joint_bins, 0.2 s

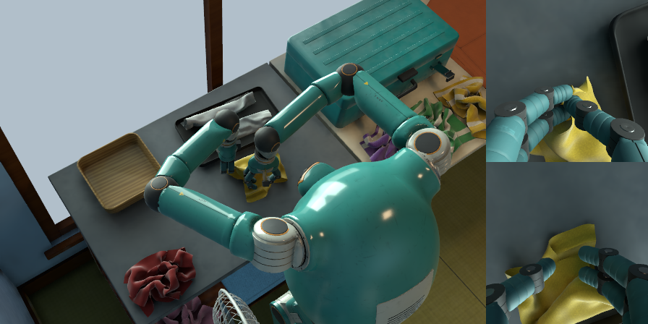R joints 91 24 -82 105 79 -81 37, 334 60 862, 1 3 -100, 43 90 3, 22, tips 0 -20 146, 12 19 147, -12 19 147. L joints 77 46 -71 101 -101 86 44, 442 118 849, -2 2 -100, 90 -44 -3, 0, tips 0 5 146, 12 -3 147, -12 -3 147. Torso joints 475. Base. Camera -393 620 2466, 43 -29 -85, -53 -85 2

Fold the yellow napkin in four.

128 128 128 124 129 128 123 45 128 128 128 128 128 128 128 128 128 138 125 133 120 137 136 124 0 128 128 128 128 128 128 128 128 128 128 128 128 128
